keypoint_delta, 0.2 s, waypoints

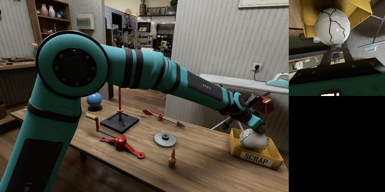R 528 334 528, 81 56 15, -18 0 98, 33. Camera 471, 2 36 93, 100 -5 0

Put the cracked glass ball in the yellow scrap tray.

R500508500495500532506500467
